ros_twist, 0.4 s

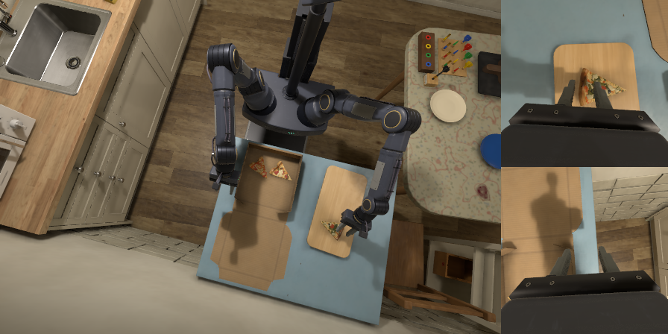R 578 -185 982, 48 1 -88, 0 -100 0, 53. L 622 365 899, 52 -12 -85, -22 -98 0, 35. Base. Camera 647 -54 1969, -19 -5 -98, -24 97 0

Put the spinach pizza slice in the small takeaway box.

right_twist: {linear: {x: 0.000, y: 0.000, z: 0.000}, angular: {x: 0.00, y: 0.00, z: 0.00}}
right_gripper: {position: 0.053}
left_twist: {linear: {x: 0.004, y: -0.001, z: -0.057}, angular: {x: 0.00, y: 0.01, z: -0.02}}
left_gripper: {position: 0.031}
cmd_vel: {linear: {x: 0.000, y: 0.000}, angular: {z: 0.000}}
